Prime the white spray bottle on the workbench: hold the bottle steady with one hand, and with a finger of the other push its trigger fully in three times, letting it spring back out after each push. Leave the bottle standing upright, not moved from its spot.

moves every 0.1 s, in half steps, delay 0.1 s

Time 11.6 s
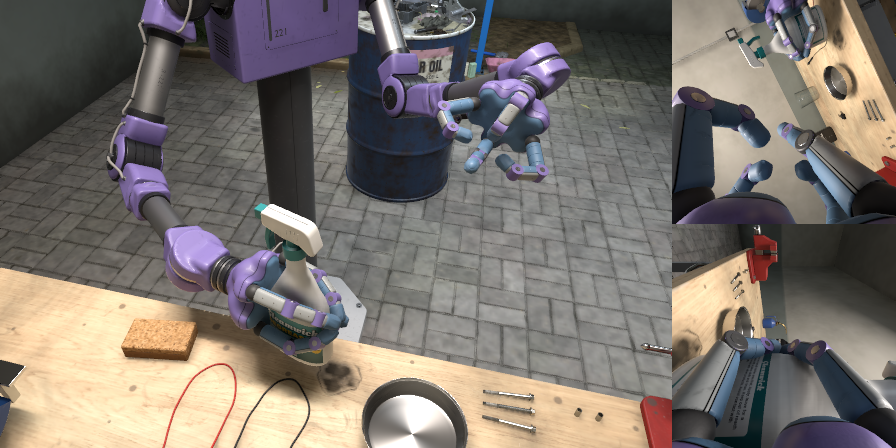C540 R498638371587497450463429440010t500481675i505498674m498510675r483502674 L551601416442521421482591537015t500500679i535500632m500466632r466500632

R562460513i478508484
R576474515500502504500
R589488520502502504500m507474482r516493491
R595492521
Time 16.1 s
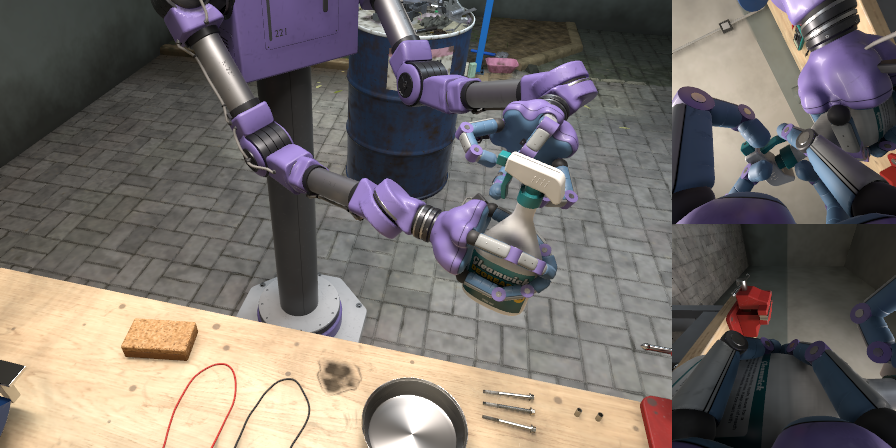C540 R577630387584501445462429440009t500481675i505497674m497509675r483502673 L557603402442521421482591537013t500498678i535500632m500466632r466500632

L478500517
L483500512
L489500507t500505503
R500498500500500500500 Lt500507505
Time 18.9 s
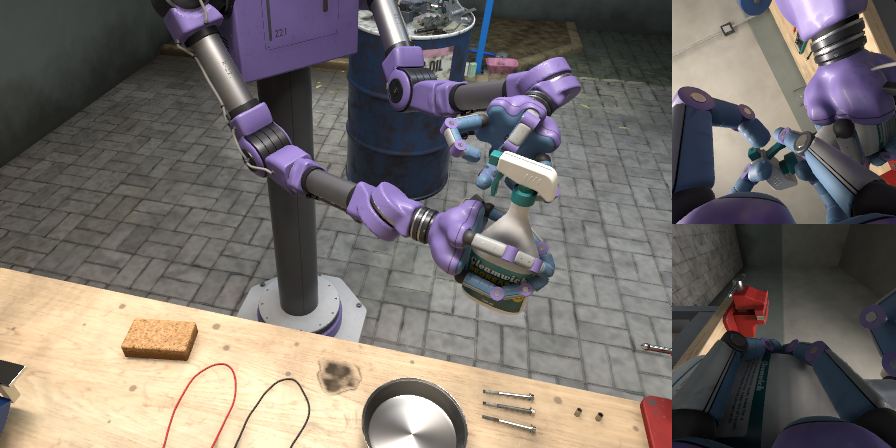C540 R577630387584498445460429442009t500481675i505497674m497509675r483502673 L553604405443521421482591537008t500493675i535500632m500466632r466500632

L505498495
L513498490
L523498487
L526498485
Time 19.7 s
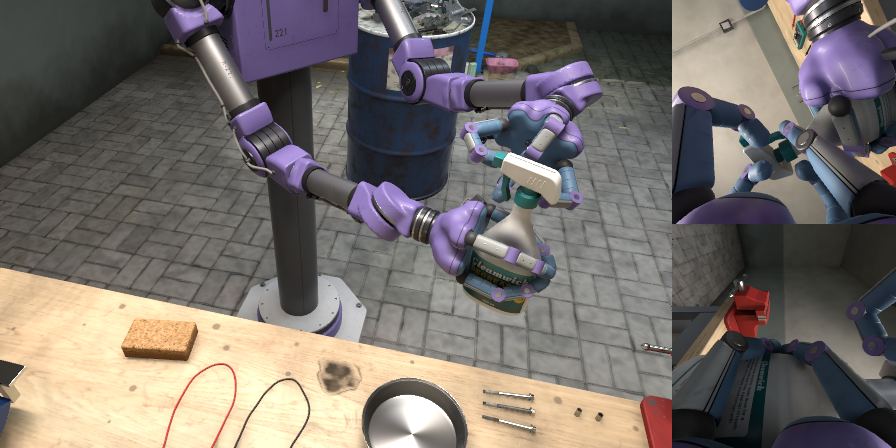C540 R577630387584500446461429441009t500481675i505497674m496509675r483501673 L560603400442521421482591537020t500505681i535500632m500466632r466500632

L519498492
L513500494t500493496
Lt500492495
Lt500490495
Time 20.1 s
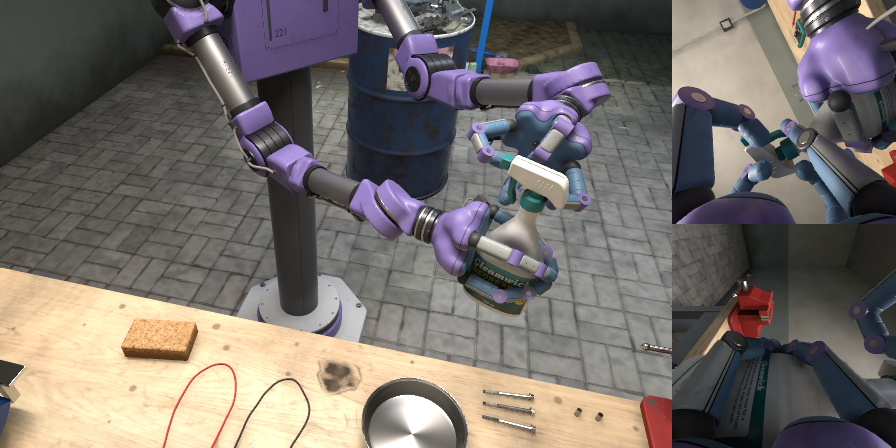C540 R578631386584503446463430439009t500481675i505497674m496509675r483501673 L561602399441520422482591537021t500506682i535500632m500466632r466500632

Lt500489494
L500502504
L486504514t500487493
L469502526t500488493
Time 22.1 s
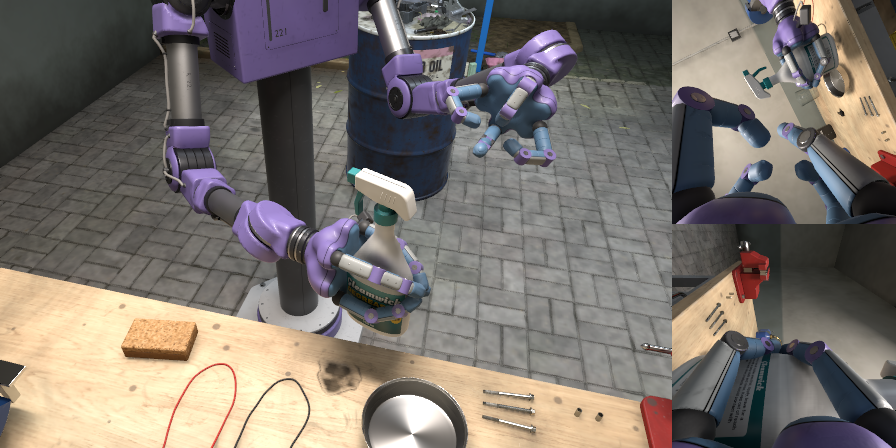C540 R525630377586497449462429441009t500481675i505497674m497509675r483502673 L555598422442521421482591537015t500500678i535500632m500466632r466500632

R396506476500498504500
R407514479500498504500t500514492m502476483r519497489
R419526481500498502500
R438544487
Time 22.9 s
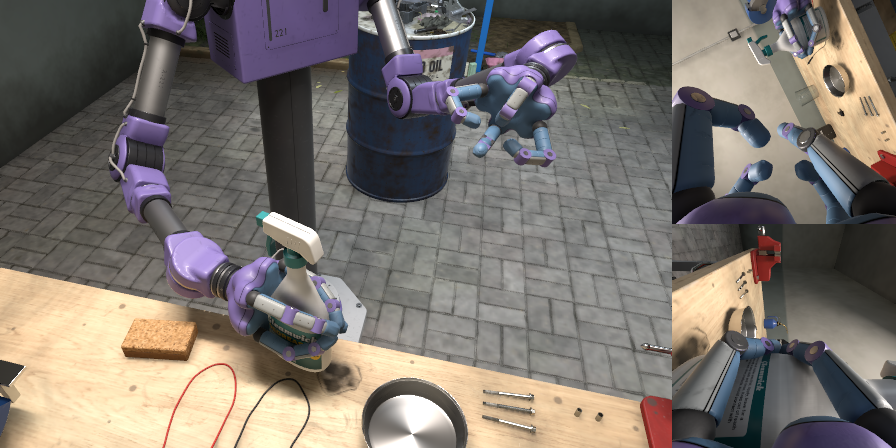C540 R497644371587497451463428441009t500481675i505497674m497509675r483502673 L555598422442521421482591537015t500500678i535500632m500466632r466500632

R498526500
R500514500
R500504500502500504500
hold
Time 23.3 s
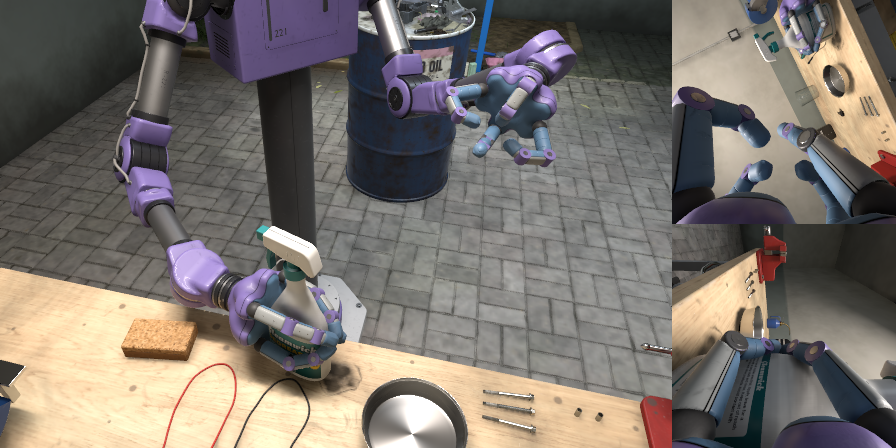C540 R497649371587497451463428441009t500481675i505497674m497509675r483502673 L555598422442521421482591537015t500500678i535500632m500466632r466500632

hold
R500502500500500502500t500511494i483503488m502481488r515497492
Rt500504498i494501496m501493496r505499497
Rt500499500i501500500m500501500r499500500
Rt500497500i503500500m500503500r497500500
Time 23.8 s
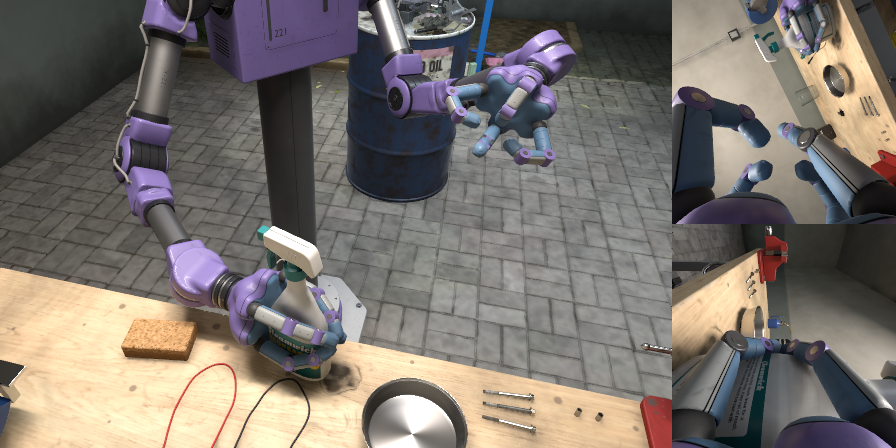C540 R497649371587497451464428440011t500480676i506497675m497511676r482503674 L555598422442521421482591537015t500500678i535500632m500466632r466500632

R500502500500500500500t500495500i504500500m500504500r496499500
Rt500480502i530502502m502523501r479498503
Rt500470501i550503501m503544501r462497503
Rt500459501i547503502m503543502r452497503
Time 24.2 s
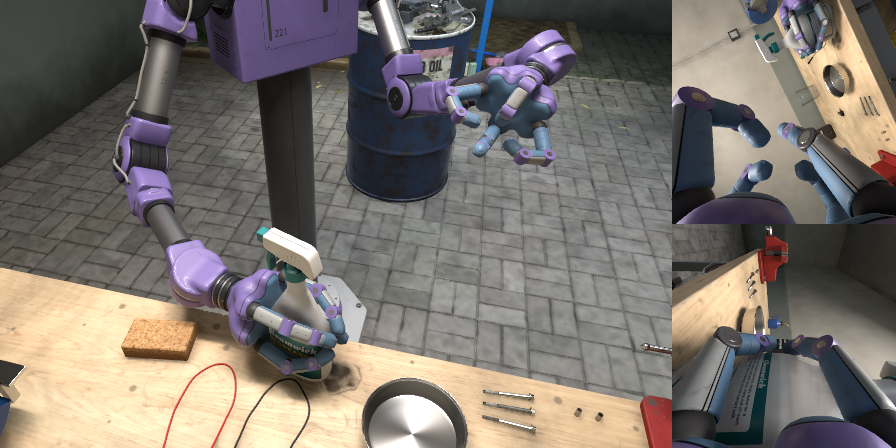C540 R497650371587497451464428440037t500467677i521498676m497523676r470502676 L555598422442521421482591537015t500500678i535500632m500466632r466500632

Rt500472501i536501502m502535502r467499502
Rt500487501r487500501
Rt500498501i509500501
hold
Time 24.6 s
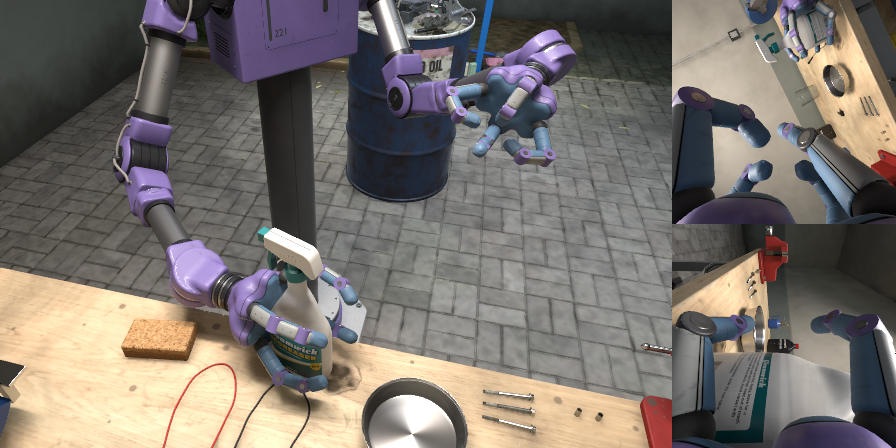C540 R497650371587498451464428440110t500434678i564500679m500564679r433500679 L555598422442521421482591537015t500500678i535500632m500466632r466500632

R498500500
R491500505
R481500510
R468498516500498500500
R456496523500496500500
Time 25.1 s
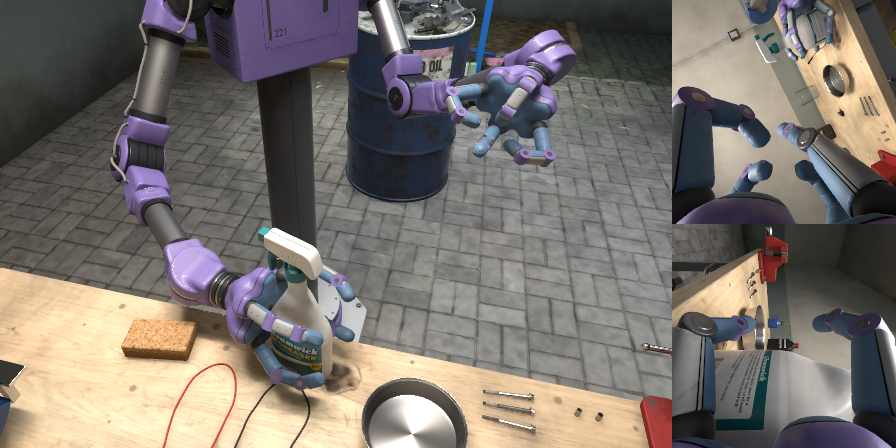C540 R495649372587498451464428440111t500434679i566500679m500565679r434500679 L555598422442521421482591537015t500500678i535500632m500466632r466500632

R445492531500494500500
R437490534500492500500
R430486536500490500500
R426484539500488500500
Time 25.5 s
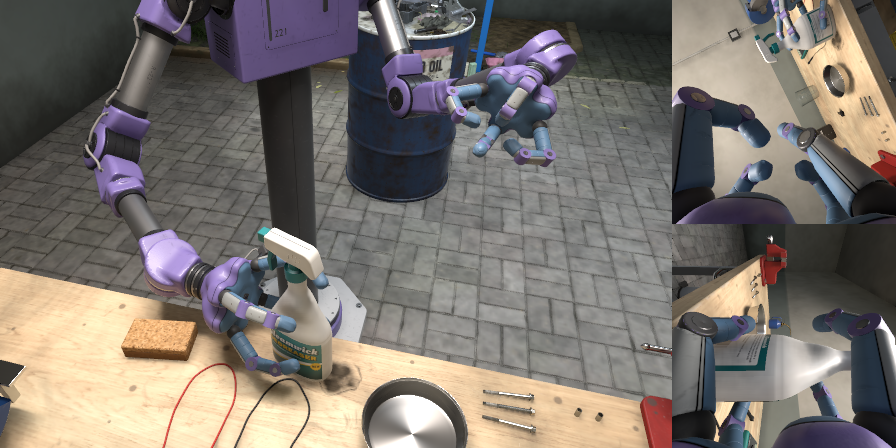C540 R484648378589498454467428439111t500434679i566500679m500565679r434500679 L555598422442521421482591537015t500500678i535500632m500466632r466500632

R430482536500488500500
R437484532498488500500
R449484526498488500500
R458486521500490498500
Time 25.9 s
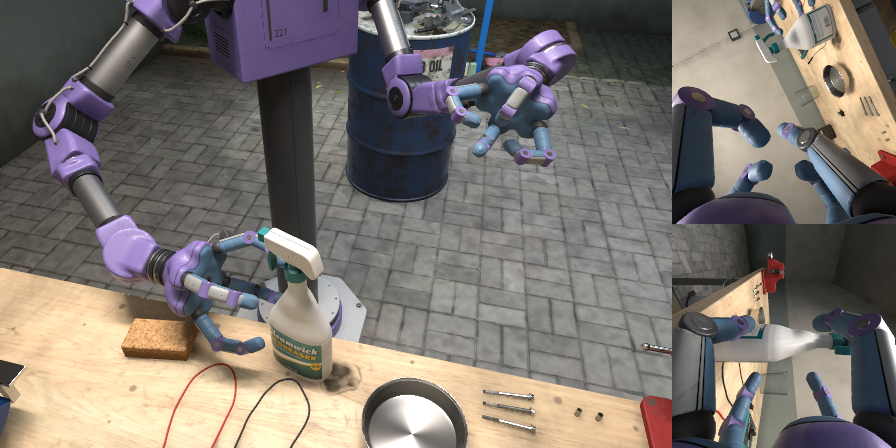C540 R469645386592499461472428436111t500434679i566500679m500565679r434500679 L555598422442521421482591537015t500500678i535500632m500466632r466500632

R469490514500492498500
R477494509
R489496505500496500500
R496498502500498500500
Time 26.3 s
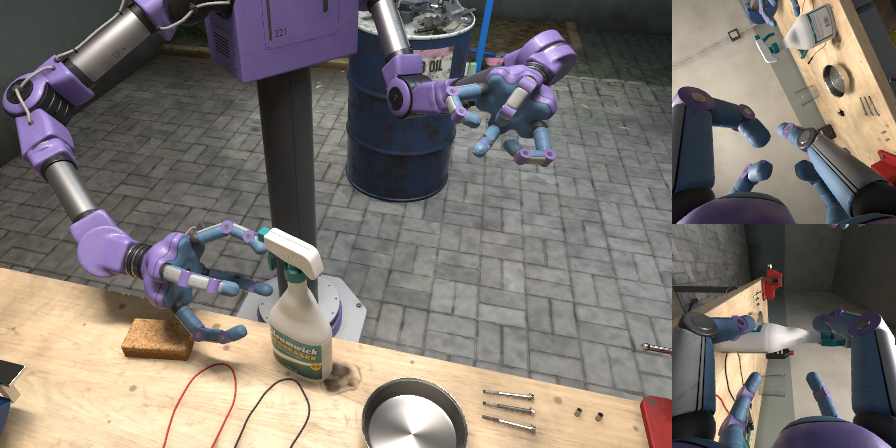C540 R462643389594499466475428435111t500434679i566500679m500565679r434500679 L555598422442521421482591537015t500500678i535500632m500466632r466500632

hold
hold
hold
hold
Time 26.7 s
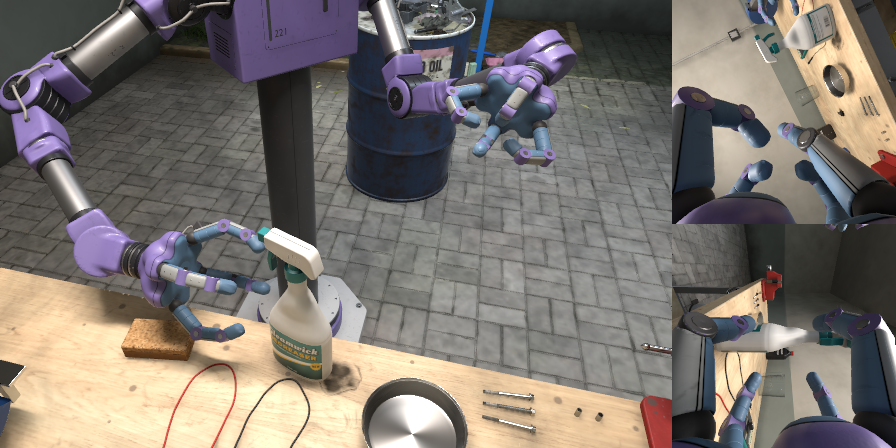C540 R462642390594499467476428435111t500434679i566500679m500565679r434500679 L555598422442521421482591537015t500500678i535500632m500466632r466500632

hold
hold
hold
hold
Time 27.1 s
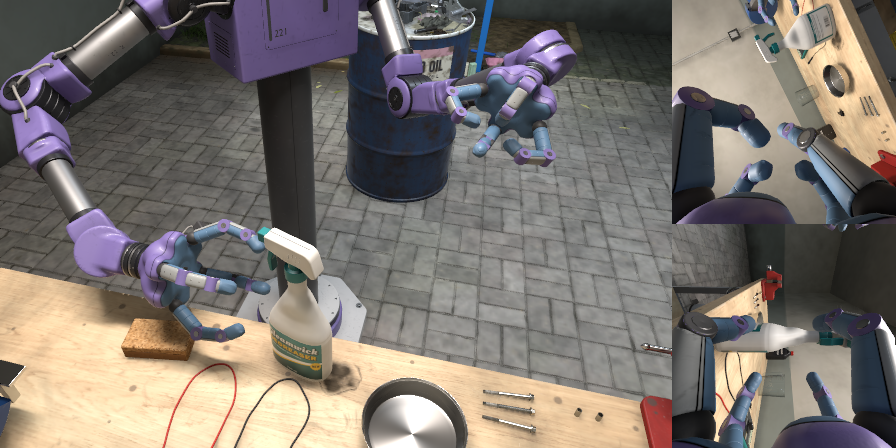C540 R462642390594499467476428435111t500434679i566500679m500565679r434500679 L555598422442521421482591537015t500500678i535500632m500466632r466500632

hold
hold
hold
hold
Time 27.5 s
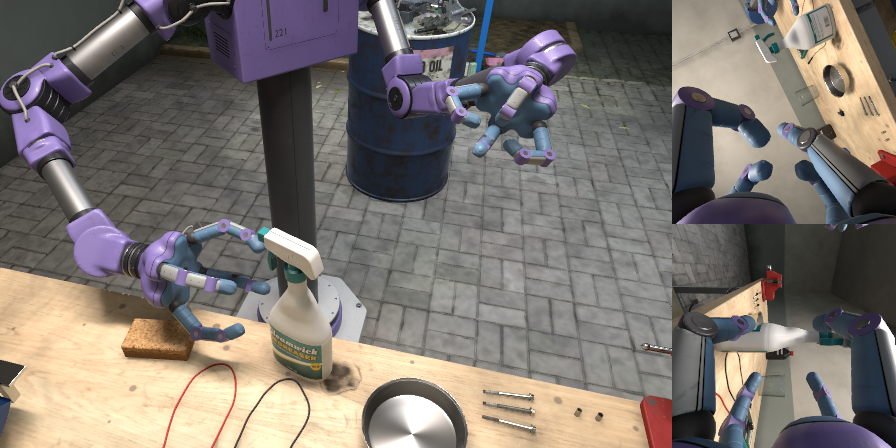C540 R462642390594499467476428435111t500434679i566500679m500565679r434500679 L555598422442521421482591537015t500500678i535500632m500466632r466500632

done
